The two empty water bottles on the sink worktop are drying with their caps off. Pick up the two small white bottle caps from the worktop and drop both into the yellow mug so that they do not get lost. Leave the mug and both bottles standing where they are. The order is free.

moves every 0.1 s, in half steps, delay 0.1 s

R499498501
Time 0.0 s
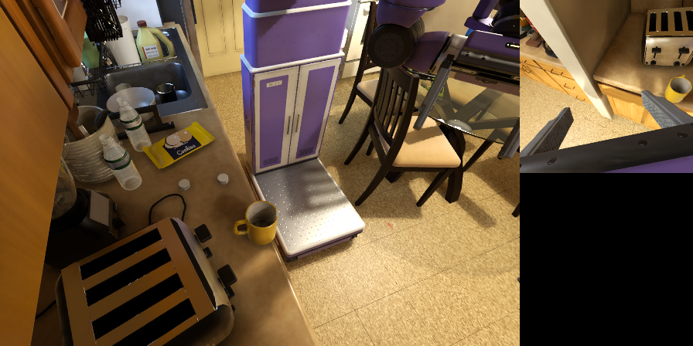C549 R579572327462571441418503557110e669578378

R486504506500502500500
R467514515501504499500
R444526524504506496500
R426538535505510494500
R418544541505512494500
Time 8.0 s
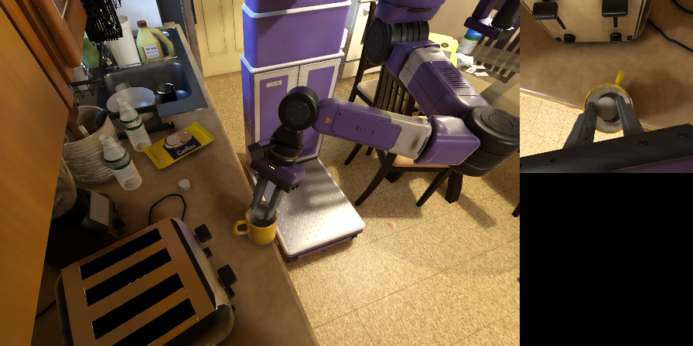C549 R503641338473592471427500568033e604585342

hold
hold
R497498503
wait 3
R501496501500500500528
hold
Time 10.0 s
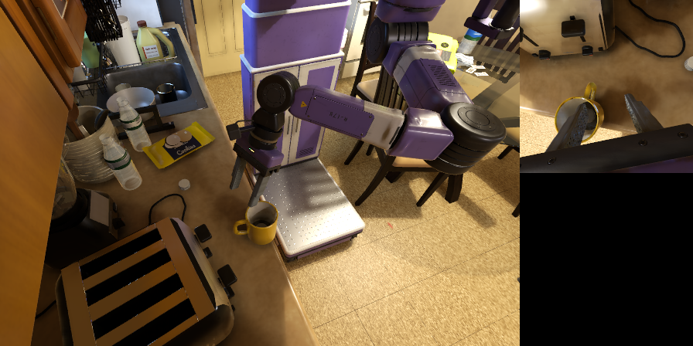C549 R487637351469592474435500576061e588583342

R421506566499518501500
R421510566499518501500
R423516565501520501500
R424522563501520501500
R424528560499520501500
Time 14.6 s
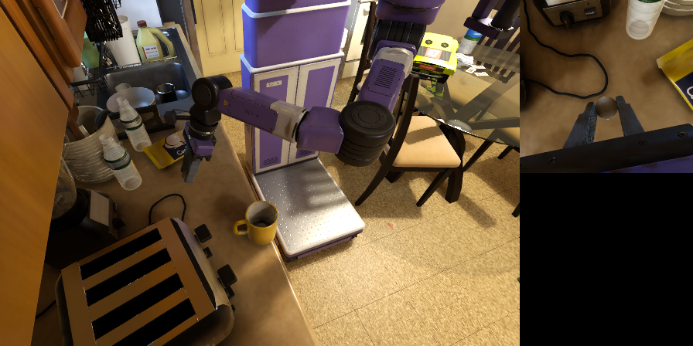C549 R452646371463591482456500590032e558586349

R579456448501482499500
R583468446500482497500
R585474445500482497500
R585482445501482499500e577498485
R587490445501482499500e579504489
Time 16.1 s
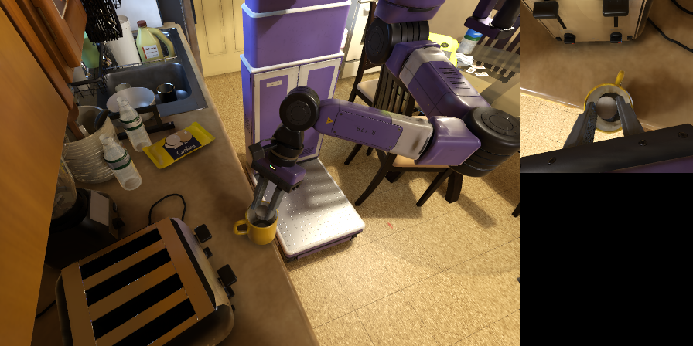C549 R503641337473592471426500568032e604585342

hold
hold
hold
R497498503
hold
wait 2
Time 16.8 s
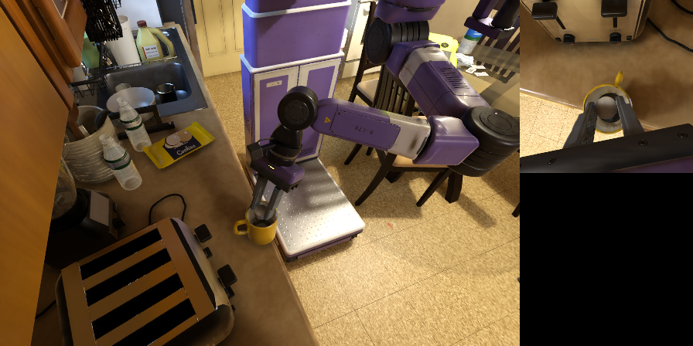C549 R502641338473592471427500568032e604585342

R501496501500500500528
hold
hold
hold
hold
hold
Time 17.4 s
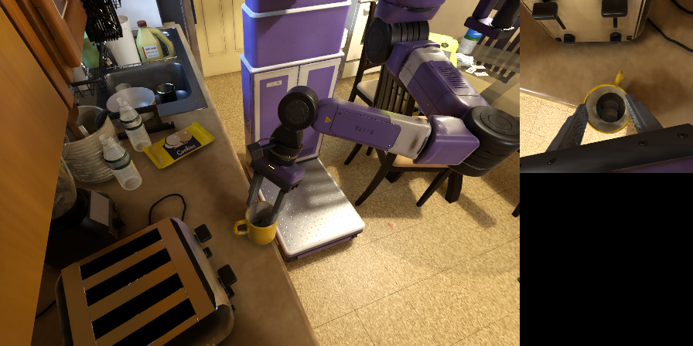C549 R502641338473592471427500568060e604585342

R502490504
R507474510
R515454517
R523436525
R528426532
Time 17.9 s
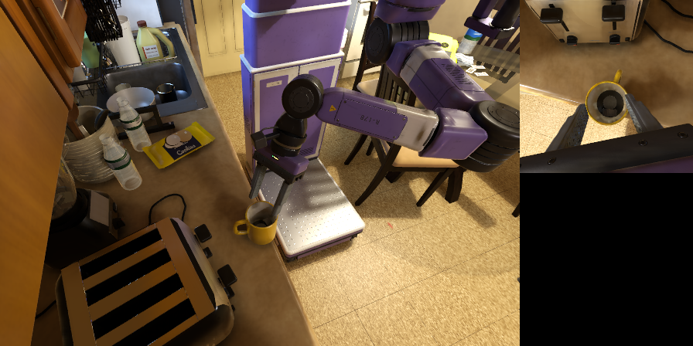C549 R505631341473592471427500568060e606580342

R532424536
R534428537
R534434537
R529446533
R521462525
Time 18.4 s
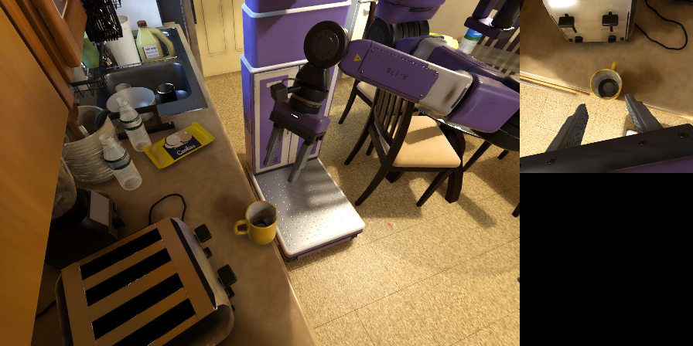C549 R514613351473592470427500568060e611568344

R513478515
hold
hold
hold
hold
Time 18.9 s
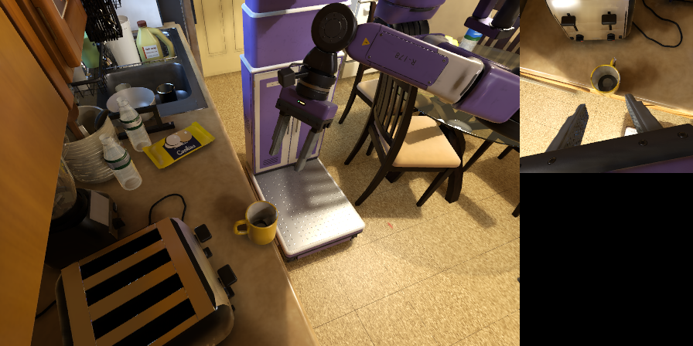C549 R516611352473592471426500568060e612567344

hold
hold
hold
hold
hold
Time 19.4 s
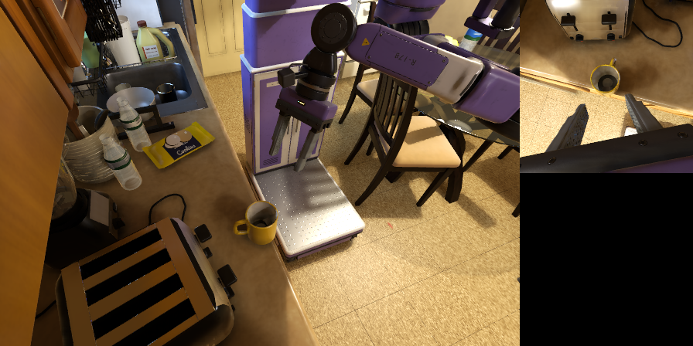C549 R516611352473592471427500568060e612567344

done
